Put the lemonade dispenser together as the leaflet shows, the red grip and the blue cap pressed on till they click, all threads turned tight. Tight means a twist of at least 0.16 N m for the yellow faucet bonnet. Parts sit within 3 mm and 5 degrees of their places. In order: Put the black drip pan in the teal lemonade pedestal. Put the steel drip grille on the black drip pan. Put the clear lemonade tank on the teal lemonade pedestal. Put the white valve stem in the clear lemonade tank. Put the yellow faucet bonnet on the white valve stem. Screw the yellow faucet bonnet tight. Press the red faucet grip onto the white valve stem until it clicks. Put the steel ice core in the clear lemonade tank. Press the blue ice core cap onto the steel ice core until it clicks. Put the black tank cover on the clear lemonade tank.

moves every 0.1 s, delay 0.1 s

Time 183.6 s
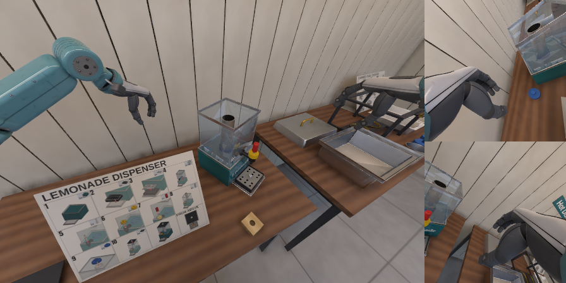C540 R599552339496595531485469594071t516504625i522590626m504589625e634543242 L444567359500600500464500407039t515480625i521426625m504426626e388546288 E506540

B503524447
B502521456
B502517464
B501513473
B501508482
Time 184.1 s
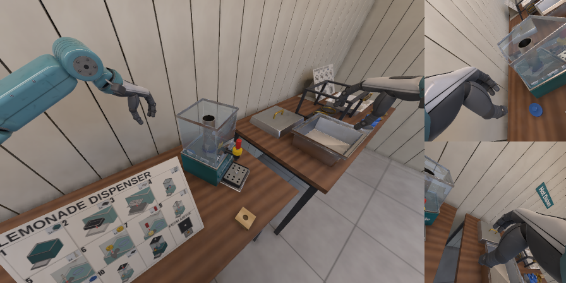C540 R599552339496595531485469594071t516504625i522590626m504589625e634543242 L444567359500600500464500407039t515480625i521426625m504426626e388546288 E506540

B500504491
hold
hold
hold
hold
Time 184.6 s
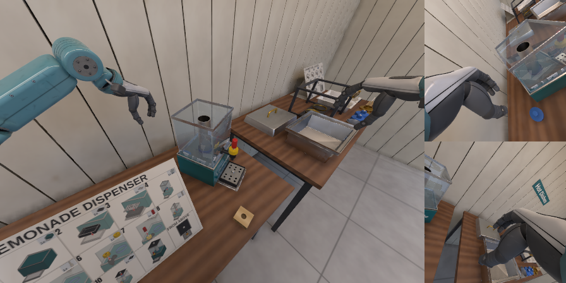C540 R599552339496595530486469594071t516504625i522590626m504589625e634543242 L444566359500600500464500407039t515480625i521426625m504426626e388546288 E506540

hold
Le497490497
Le495482495
Le495480494
Le496482494
Le498482496
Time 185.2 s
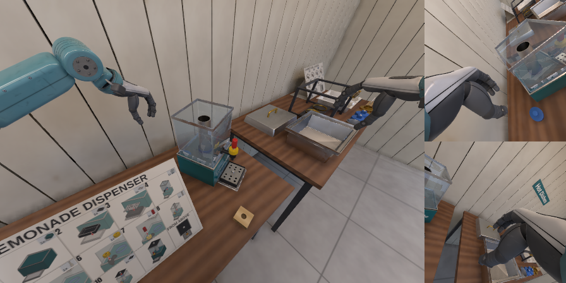C540 R599552339496595530486469594071t516504625i522590626m504589625e634543242 L444567359500600500464500407039t515480625i521426625m504426626e387540286 E506540

Le497482494
Le498481496
Re500499500 Le500481495
Le501483496
hold
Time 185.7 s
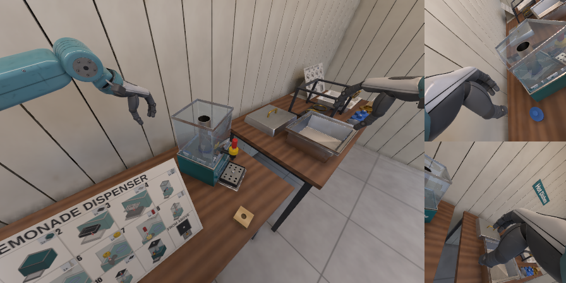C540 R599552339496595530485469594071t516504625i522590626m504589625e634543242 L443567359500600500464500407039t515480625i521426625m504426626e386530284 E506540

Le500494498
hold
hold
hold
L501515500
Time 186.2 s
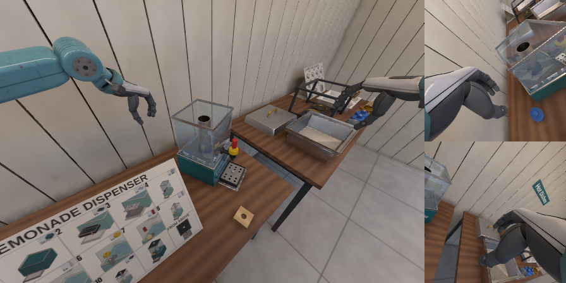C540 R599552339496595530486469594071t516504625i522590626m504589625e634543242 L444567359500600500464500407039t515480625i521426625m504426626e386527283 E506540

L501531500
L502545501
L503551501e500515504
L503555501500501500500e501515504
L503556501
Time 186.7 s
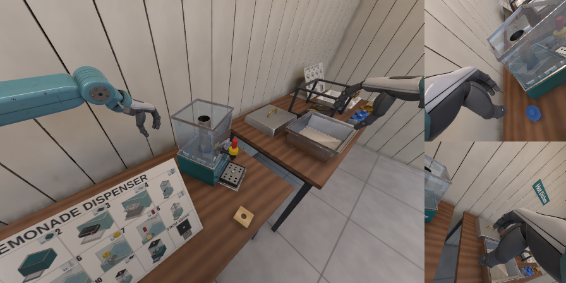C540 R599552339496595530486469594071t516504625i522590626m504589625e634543242 L444583359500600500464500407039t515480625i521426625m504426626e385532284 E506540

L503556501
L502557500
L502555501
L502553501e509519510
L502545501500501500500
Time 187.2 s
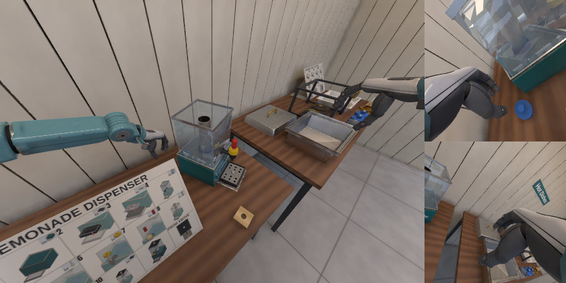C540 R599553339496595530486469594071t516504625i522590626m504589625e634543242 L446614360500600500463500407039t515480625i521426625m504426626e388544288 E506540

L502536501
L501528500
L500523499
L500513500
hold
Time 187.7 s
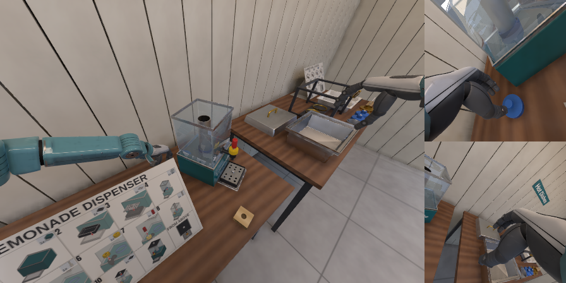C540 R599552339496595530486469594071t516504625i522590626m504589625e634543242 L447631360500600500462499408039t515480625i521426625m504426626e392551291 E506540

hold
hold
L500500500
L500502500
L500510500
L500518501501500499500
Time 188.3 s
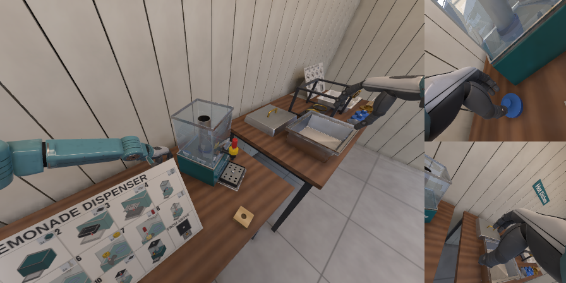C540 R599552339496595530485469594071t516504625i522590626m504589625e634543242 L447633360500600500462500407039t515480625i521426625m504426626e392552291 E506540

L500522501
L500521500
L500518500
L500515500
L500509500
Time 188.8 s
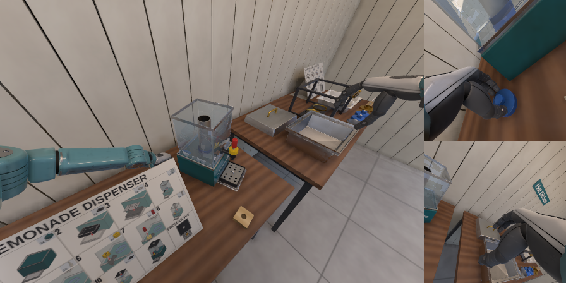C540 R599552339496595530486469594071t516504625i522590626m504589625e634543242 L447644360501600500462501407039t515480625i521426625m504426626e394558292 E506540

hold
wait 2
Lt500496500i500503500m500504500
Lt500494500i500505500m500506500
Lt500494500i500505500m500506500
Lt500494500i500505500m500506500
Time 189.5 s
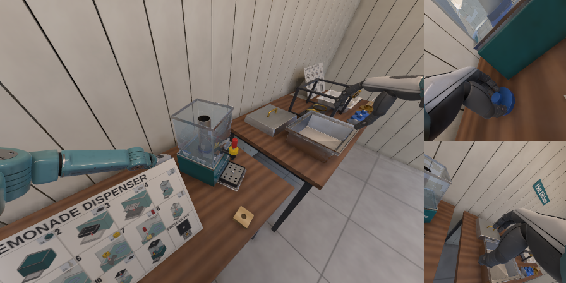C540 R599552339496595530486469594071t516504625i522590626m504589625e634543242 L447645360501600501462501407033t515477625i521429625m504430626e395559292 E506540

Lt500500499i500505500m500501500
Lt500498499i500501500m500502499
Lt501491498i500505499m500504499
Lt501483496i499508497m500506498
Lt500501501i500502500m500502500
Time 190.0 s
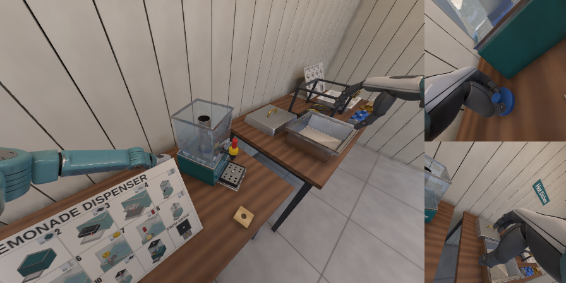C540 R599552339496595530486469594071t516504625i522590626m504589625e634543242 L447645360501600501462501407022t515472624i521434625m504435625e395559292 E506540

Lt500501500i500501500
Lt500493498i500506499m500503499
Lt501483495i499510497m501505498
L500498500t501483495i499510497m501506498
L500487500t502483495i499511497m500507498e498489501
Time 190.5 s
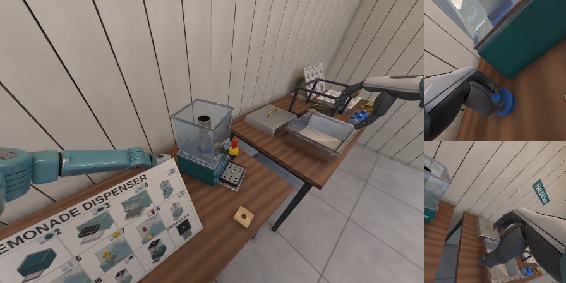C540 R599552339496595530486469594071t516504625i522590626m504589625e634543242 L447645360501600501462501407016t515468624i521437625m504436625e395559292 E506540

L500475501500499500500
L500464502500498500500
L500458503499497500500
L499451506500496500500
L500447506500495500500
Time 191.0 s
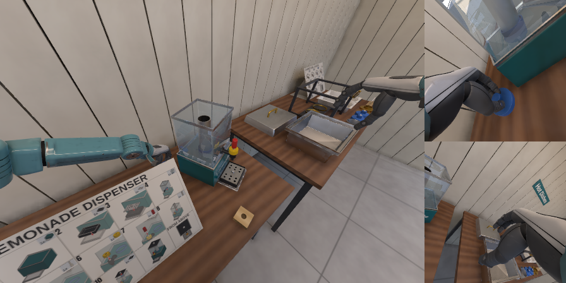C540 R599552339496595530485469594071t516504625i522590626m504589625e634543242 L447629361501600500465500406016t516468624i520437625m503437625e392551291 E506540

L500444506500495500500e496474497
L500444507499495500500e498474498
L499445507499494501500e500476499
L499446506500494501500e501478499
L500444507500495500500
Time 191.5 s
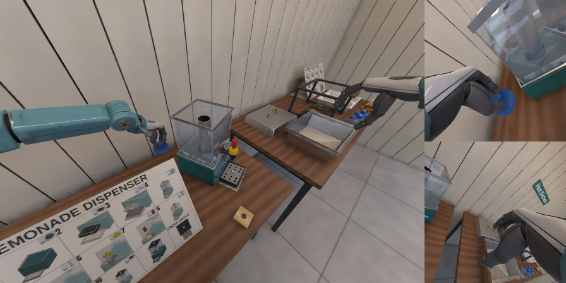C540 R599552339496595530486469594071t516504625i522590626m504589625e634543242 L446600365500600500475500403016t516468624i520437625m503437625e390539289 E506540

L500445507500495500500t500484494
L500445507500495500500
L501445507500494500500
L506446508500493500500e516475507
L513448508500491500500e522471509
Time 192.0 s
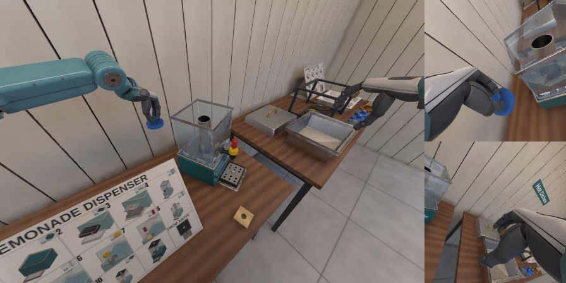C540 R599552339496595530486469594071t516504625i522590626m504589625e634543242 L446571368500600500485500401016t515468623i520437625m503437625e392529290 E506540

L524453510500488500500
L534460511500485500500
L544471511500484500500
L549478512500483501500
L552483511500483501500
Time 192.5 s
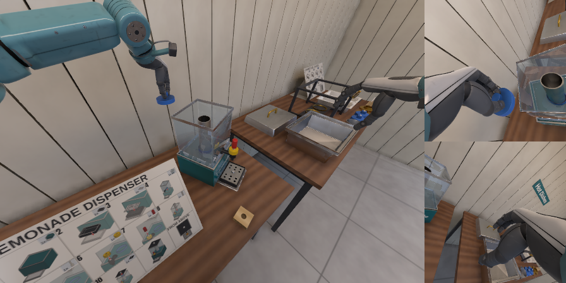C540 R599552339496595530486469594071t516504625i522590626m504589625e634543242 L463550374501600500509500400016t515468623i520437625m503437625e410515297 E506540

L552488510500483500500e567488511
L551501506501486500500
L548513502501490500500
L537522499501494500500
L524524498500497500500
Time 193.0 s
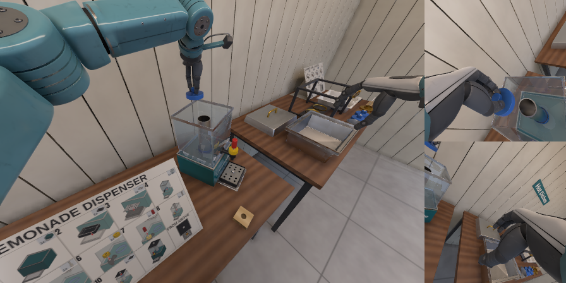C540 R599552339496595530486469594071t516504625i522590626m504589625e634543242 L489549376500600500534500406016t515468623i520437625m503437625e442512303 E506540

L512523498
L506519499500499500500
L502512500
hold
L500500500
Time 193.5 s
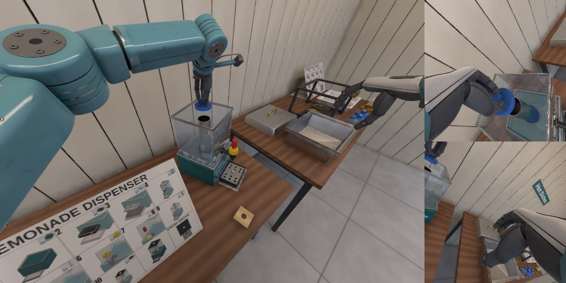C540 R599552339496595530485469594071t516504625i522590626m504589625e634543242 L494559376500600500536500407016t515468623i520437625m503437625e447517305 E506540

hold
L500500500
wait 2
L500508500501500500500
L500516500
L500521500501500500500
L500520500e495505501
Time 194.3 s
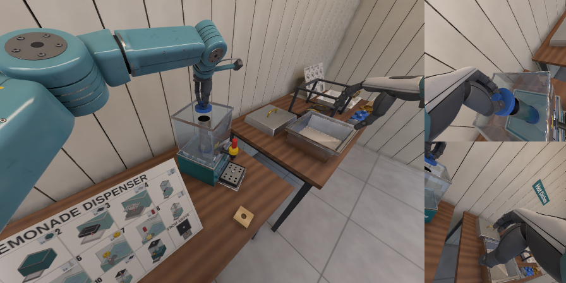C540 R599552339496595530486469594071t516504625i522590626m504589625e634543242 L494562376500600501536501407016t515468623i520437625m503437625e446518306 E506540

L500518500
L500517500501500500500
L500515500
L500513500
L501507500
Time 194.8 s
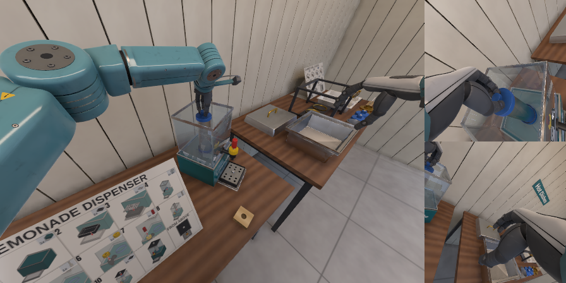C540 R599552339496595530486469594071t516504625i522590626m504589625e634543242 L494571376500600502536502407016t515468623i520437625m503437625e445521307 E506540

hold
L500500500
hold
hold
L500503500t499484495i500511496m501507497
L500506500
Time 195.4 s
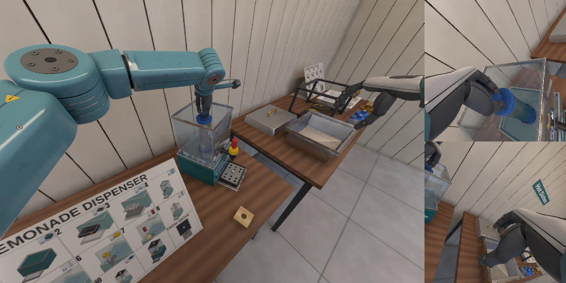C540 R599552339496595530485469594071t516504625i522590626m504589625e634543242 L494573376500600502536502407016t515468623i520437625m503437625e445522307 E506540

L500508500
L500510500
L500512500
L500514500
Lt502483495
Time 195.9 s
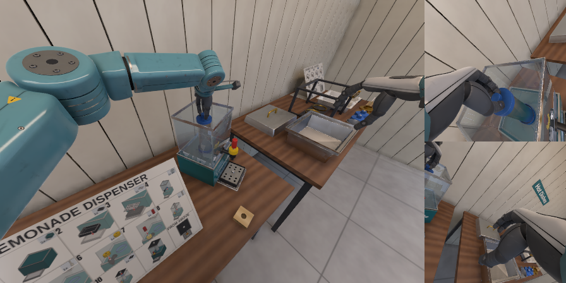C540 R599552339496595531485469594071t516504625i522590626m504589625e634543242 L494574376500600503536503407015t515468623i521438625m504437625e444523308 E506540

hold
L499508501
L499502501
L500496501
L500490500
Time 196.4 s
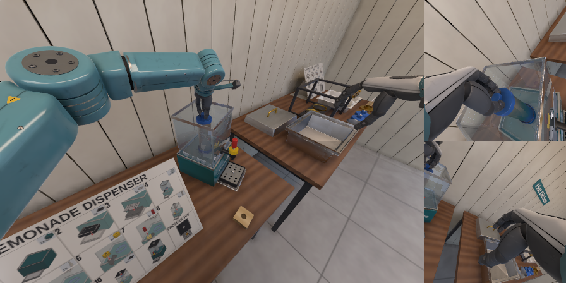C540 R599552339496595530486469594071t516504625i522590626m504589625e634543242 L494574376500600502536502407016t515468624i521438625m504437625e444523307 E506540

L500484500
L500483499e503489497
hold
L500495500
hold
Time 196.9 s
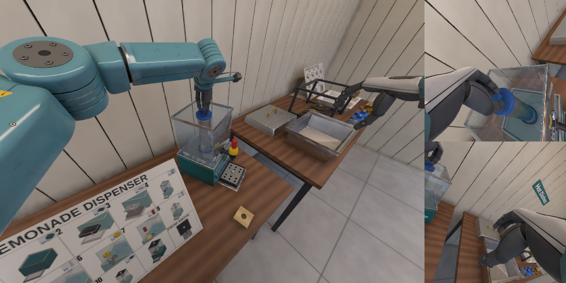C540 R599552339496595530485469594071t516504625i522590626m504589625e634543242 L494569376500600502536502407016t515468624i521438625m504437625e445520306 E506540

hold
hold
hold
hold
hold
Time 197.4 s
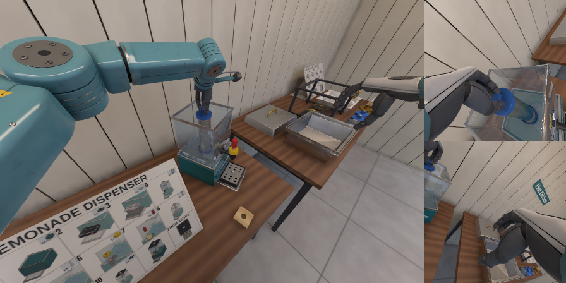C540 R599552339496595530486469594071t516504625i522590626m504589625e634543242 L494568376500600502536502407016t515468624i521438625m504437625e445520306 E506540

hold
hold
L500503500
L500506500
L500509500
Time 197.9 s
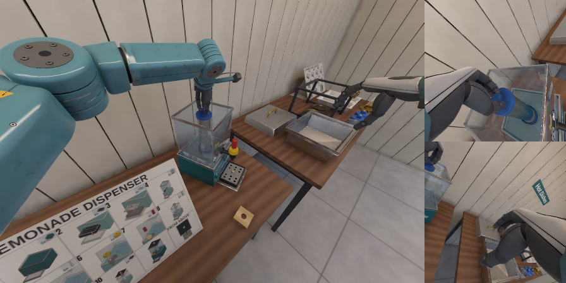C540 R599552339496595530486469594071t516504625i522590626m504589625e634543242 L494569376500600502536502407016t515468624i521438625m504437625e445520306 E506540

L500509500
L500509500
L500508500
hold
hold
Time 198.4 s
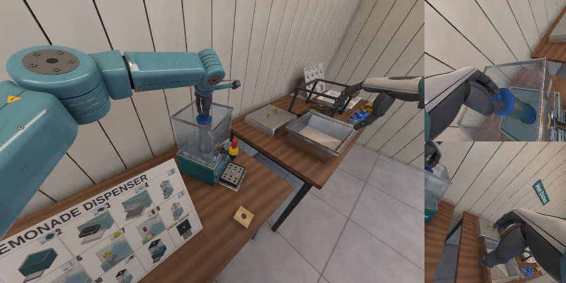C540 R599552339496595530486469594071t516504625i522590626m504589625e634543242 L494574376500600502536502407016t515468624i521438625m504437625e445522307 E506540

hold
R486500496499496500500t500505500i500495500m500494500 L500500500t500491498i500505499m500503499
R470500492497492499500t500510500i500489500m500489500 L500499500t500499500i500501500m500501500
R456500489496489498500t500511500i500489500 Lt500501500i500499500m500499500
R449501488495488498500t500504500i500498500m500499500 L500499500t500501500i500499500m500498500
